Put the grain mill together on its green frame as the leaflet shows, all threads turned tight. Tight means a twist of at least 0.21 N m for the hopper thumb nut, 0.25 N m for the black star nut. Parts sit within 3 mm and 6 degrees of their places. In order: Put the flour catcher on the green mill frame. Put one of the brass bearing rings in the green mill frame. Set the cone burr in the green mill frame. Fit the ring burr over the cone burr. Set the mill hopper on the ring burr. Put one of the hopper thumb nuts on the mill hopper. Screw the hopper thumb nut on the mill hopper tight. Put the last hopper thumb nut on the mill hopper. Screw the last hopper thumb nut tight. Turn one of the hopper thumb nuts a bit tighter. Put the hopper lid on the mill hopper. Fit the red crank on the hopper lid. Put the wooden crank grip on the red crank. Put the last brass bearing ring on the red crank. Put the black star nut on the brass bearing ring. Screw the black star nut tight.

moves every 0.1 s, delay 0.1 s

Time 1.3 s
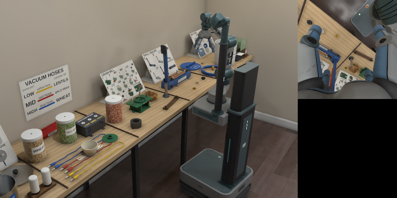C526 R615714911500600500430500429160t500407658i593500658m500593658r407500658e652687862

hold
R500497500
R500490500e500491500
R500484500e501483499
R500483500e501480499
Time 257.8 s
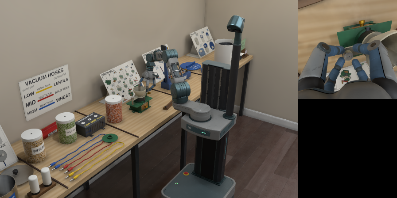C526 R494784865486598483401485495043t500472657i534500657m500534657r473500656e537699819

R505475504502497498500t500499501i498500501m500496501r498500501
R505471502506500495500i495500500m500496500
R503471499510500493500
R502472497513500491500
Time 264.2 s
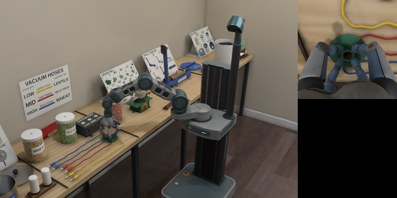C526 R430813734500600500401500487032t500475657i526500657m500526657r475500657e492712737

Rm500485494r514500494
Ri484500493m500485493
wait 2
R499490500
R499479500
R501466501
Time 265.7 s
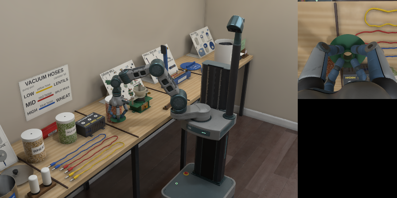C526 R448778754499600500401499487031t500476657i526500657m500526657r475500657e518688746

R537468538
R537467538
R537467538
R536468539
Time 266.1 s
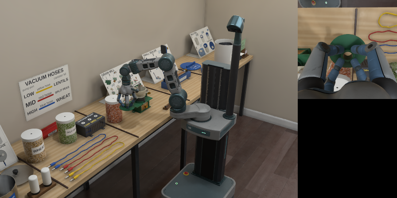C526 R464765770499600500401499487031t500476657i526500657m500526657r475500657e533682750

R535469540
R530474545
R524479552
R514488558
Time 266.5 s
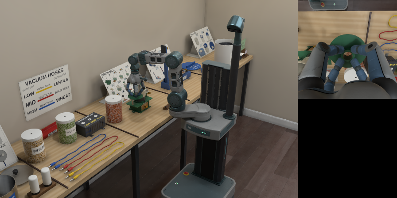C526 R477753787499600500401499487031t500476657i526500657m500526657r475500657e541681755

R506495561
R502499562
R500500562
R500500561
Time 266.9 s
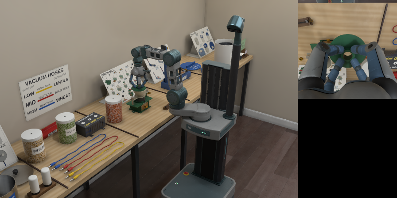C526 R480750813500600499401500487031t500476657i526500657m500526657r475500657e534683770

R500500560m501486494
R501500555
R501500548
R500500537
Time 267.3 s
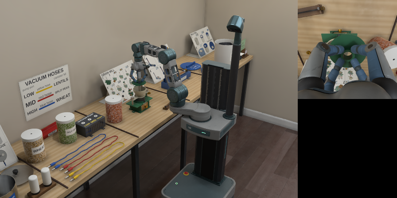C526 R480751837501600499401500487031t500476657i526500657m500526657r475500657e529687787

R500500526m501486494
R500500514m501486494
Rm501486494
R500499500m501486494
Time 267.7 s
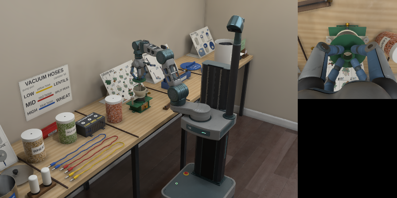C526 R480751847500600499401500487031t500476657i526500657m500526657r475500657e527690793

Rm501486494
Rm501486494
R500504499m501486494
R500512499500499501500i484499493m501486494r514499494
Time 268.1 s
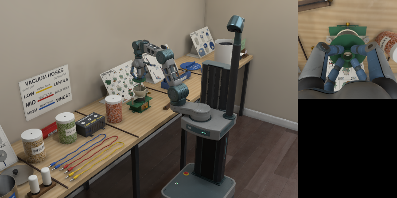C526 R480751847500600500401500487031t500476657i526500657m500526657r475500657e527689793

R501517499i484499493m502486494r514499494
R501516499i484499493m502486494r514499494
R500510499i484499493m502486494r514499494
Ri484499493m502486494r514499494
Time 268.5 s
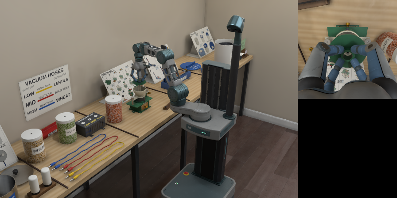C526 R480757847499600500401499486031t500476657i526500657m500526657r475500657e528689792

R500501500i484499493m502486494r514499494
Ri484499493m502486494r514499494
Ri484499493m502486494r514499494
Ri484499493m502486494r514499494
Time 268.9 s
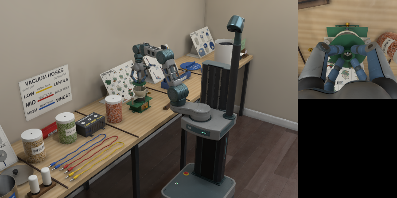C526 R480758847499600500401499486031t500476657i526500657m500526657r475500657e528689792

R500501500500500499500i484499493m502486494r514499494
R500504500i484499493m502486494r514499494
R499506500i484499493m502486494r514499494
R500505500i484499493m502486494r514499494
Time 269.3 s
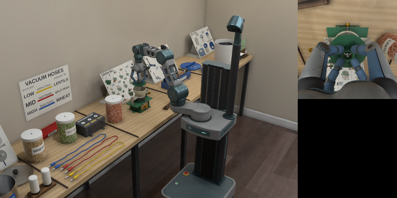C526 R480759847500600500401500486031t500476657i526500657m500526657r475500657e527690792

R500505500501500500500i484499493m502486494r514499494
R500505499i484499493m502486494r514499494
R500505499i484499493m502486494r514499494
R501505500i484499493m502486494r514499494
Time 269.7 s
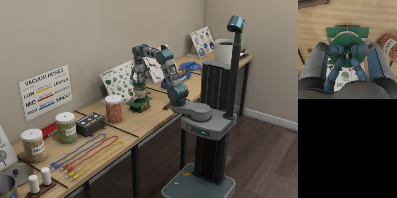C526 R480762846500600501401500486031t500476657i526500657m500526657r475500657e527690792

R501505500i484499493m502486494r514499494
R500505500i484499493m502486494r514499494
R500505500i484499493m502486494r514499494
R500505500i484499493m502486494r514499494
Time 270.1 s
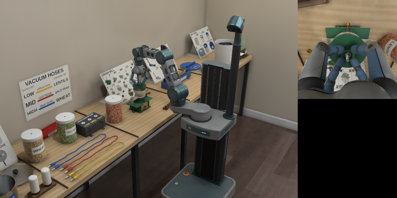C526 R480764847500600501401500486031t500476657i526500657m500526657r475500657e526690792

R500505500i484499493m502486494r514499494
R500505500i484499493m502486494r514499494
R500505500i484499493m502486494r514499494
R500505500i484499493m502486494r514499494
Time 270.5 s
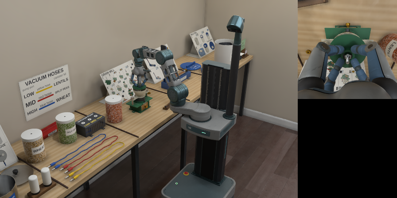C526 R480766847500600501401500486031t500476657i526500657m500526657r475500657e526690792

R500505499i484499493m502486494r514499494
R500505499i484499493m502486494r514499494
R500505500i484499493m502486494r514499494
R500506500i484499493m502486494r514499494
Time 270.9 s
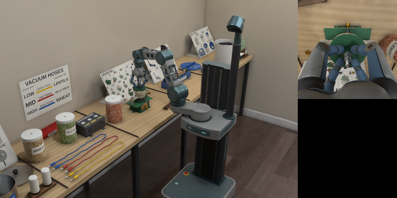C526 R480769847500600501401500486031t500476657i526500657m500526657r475500657e526690792

R500506500i484499493m502486494r514499494
R500505500i484499493m502486494r514499494
Ri484499493m502486494r514499494
R500500500i484499493m502486494r514499494
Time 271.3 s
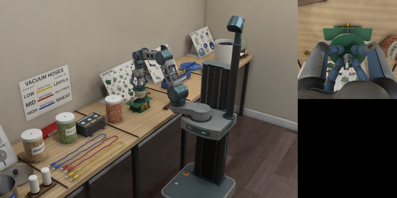C526 R480770847500600500401500486031t500476657i526500657m500526657r475500657e525691793

Ri484499493m502486494r514499494
Ri484499493m502486494r514499494
Ri484499493m502486494r514499494
Ri484499493m502486494r514499494
Ri484499493m502486494r514499494
Rt500506498i489499496m502491497r509499497
Rt500501499i498500499m500498499r502500499
Rt500498500i502500500m500502500r499500500
Rt500496500i504500500m500504500r496500500
Rt500493500i506500500m500506500r493500500
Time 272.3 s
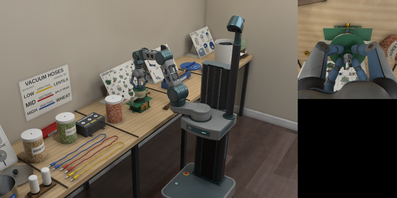C526 R480770847500600500401500486036t500473657i528500657m500528657r473500657e525691793

Rt500490500i510500500m500510500r490500500
Rt500493500i511500500m500511500r492500500
Ri509500500m500510500
R500497499i506500500m500505500
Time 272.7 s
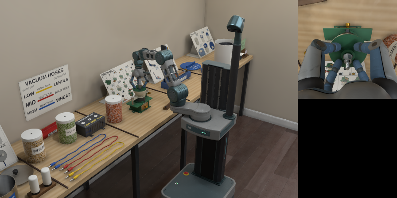C526 R480770847500600501401500486055t500464657i538500657m500539657r464500657e526691793

R500488499i502500500m500501500
R500476500t500502499i497500499m500496499r504500499
R500464500t500501500i500500501m500500501r501500500
R500460493499498500500t500502500i496500500m500496500r503500500
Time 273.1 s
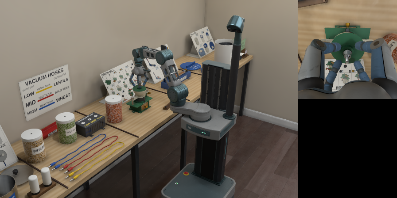C526 R480761846500600501401500486054t500465657i539500657m500539657r466500657e527690792

R498468473499492500500i496500501m500496501
R497481454499487500500i495500500m500495500
R496495442500484500500t500499500i499500500m500499500r499500500
R496504440500482500500t500504499i494500498m500494498r506500498
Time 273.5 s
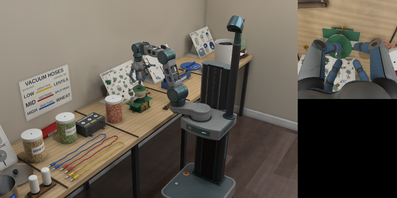C526 R479752830500600500405500470050t500466657i535500657m500535657r467500657e531685780

R495509439500482499500t500500501i498500499m500498499r501500500
R495509438500482499500t500504499i493500498m500493498r507500498
R495509438499482500500t500499501i501500501m500501501r498500501
R496509439499482500500i501500501m500501501
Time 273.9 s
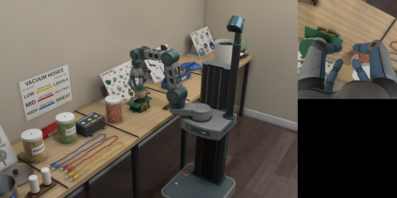C526 R477756804500600500416500446043t500469657i531500656m500531656r471500656e536682764

R496510439499482500500
R495510439500482500500
R495509439500482500500
R496509440500483500500
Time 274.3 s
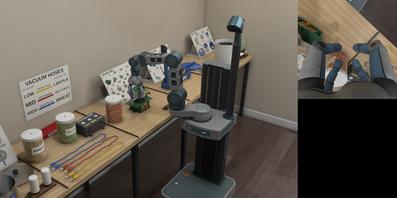C526 R475760778500600501433500426046t500467658i533500657m500533657r468500657e541681752

R496509441499483499500
R496508445499484499500
R496507454499486500500
R498505467500490500500
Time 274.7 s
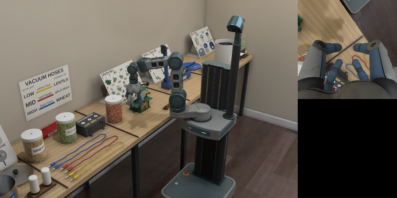C526 R473764755500600500452500412046t500467658i533500657m500533657r468500657e542681745

R499502483500495500500
R499501495
hold
hold
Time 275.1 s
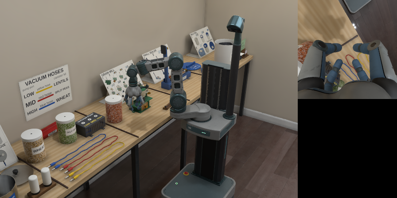C526 R473764751501600500456501410046t500467658i533500657m500533657r468500657e542681744

hold
B498500500
B492500499
B484500498
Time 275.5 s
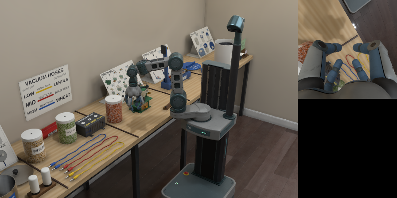C526 R473765752501600500456501410046t500467658i533500657m500533657r468500657e543681745

B476500496
B469500495
B462500494
B456500494
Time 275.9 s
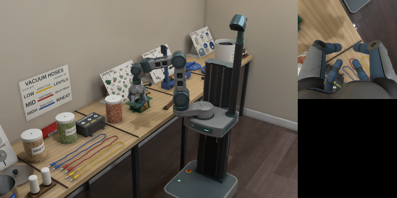C526 R481765764501600500455501411046t500467658i533500657m500533657r468500657e550681756

B450500493
B445501492
B440501491
B436501492
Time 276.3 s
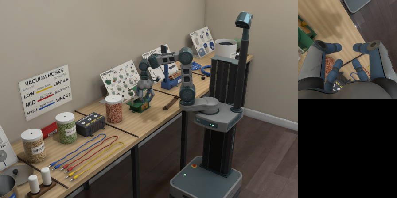C526 R496764786501600500452501412046t500467658i533500657m500533657r468500657e565681776

B433500493
B431501492
B430501490
B429501490
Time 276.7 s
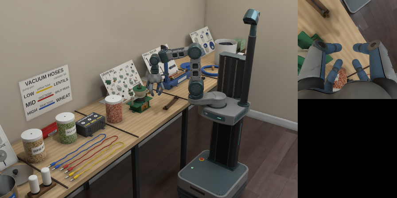C526 R515764813501600500450500414046t500467658i533500657m500533657r468500657e583681801

B429501492
B431501492
B433500492
B435500493
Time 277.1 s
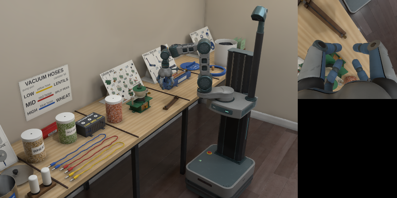C526 R535764839500600500448500415046t500467658i533500657m500533657r468500657e603681825

B438501491
B442501491
B448500494
B453500496
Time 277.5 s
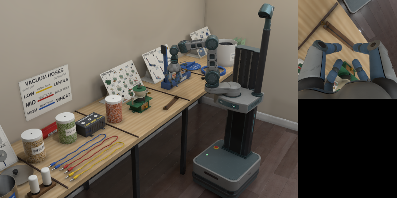C526 R553764861500600500446500416046t500467658i533500657m500533657r468500657e620681845

B459500494
R500500500 B466500494
B473500496
R499500499500500500500 B480500497
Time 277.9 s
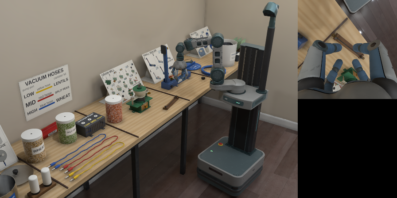C526 R564764873500600500444500417046t500467658i533500657m500533657r468500657e631681857

B488500498
hold
B501500494
R500501499 B504500485
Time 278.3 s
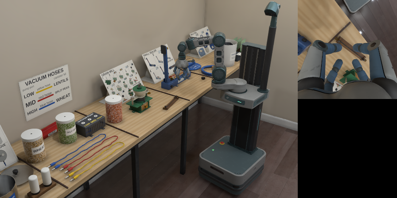C526 R565764876500600500444500417046t500467658i533500657m500533657r468500657e633681860

B507500473
R500500501 B509500462
B511500452
B514499443
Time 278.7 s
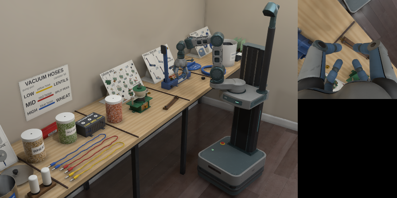C526 R564764887500600500435500424046t500467658i533500657m500533657r468500657e629681864

B516499436
B517499431
R500500501 B518499427
B519499423
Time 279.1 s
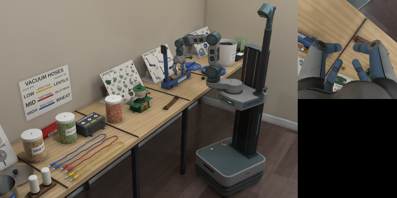C526 R564764908500600500421500439046t500467658i533500657m500533657r468500657e623681872

B520499421
B520499420
B519498422
B518499425
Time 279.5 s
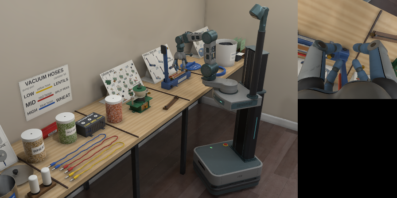C526 R569764932500600500409500459046t500467658i533500657m500533657r468500657e618681882

B517499431
B516499437
B514499444
B511499454
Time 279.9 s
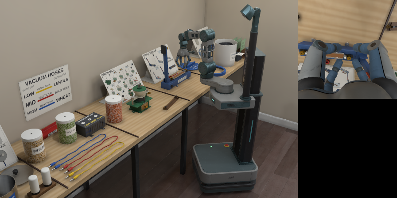C526 R578764950500600500403500478046t500467658i533500657m500533657r468500657e616681892

R500500499 B509499464
B507499475
B504499485
R499499499
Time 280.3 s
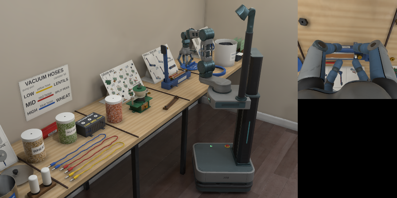C526 R582765957500600500401500486046t500467658i533500657m500533657r468500657e615681896

R500499499
hold
hold
hold
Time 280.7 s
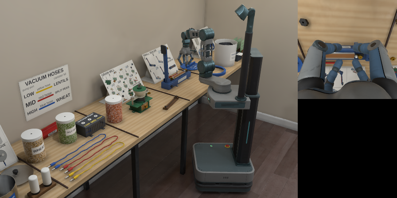C526 R582764957500600500401500486046t500467658i533500657m500533657r468500657e616681896

R495504507 B500500500
R490508516
R484513526
R480516532
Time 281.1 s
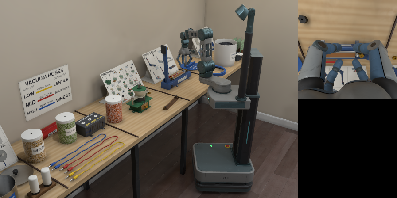C526 R578767963500600499401500486046t500467658i533500657m500533657r468500657e612682903

R475519538
R472522543
R470524546
R470524547
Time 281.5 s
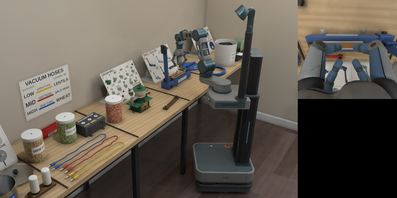C526 R567776980501600499401501486046t500467658i533500657m500533657r468500657e602690922

R471523545501501501500
R473521543
R477518536
R482514528
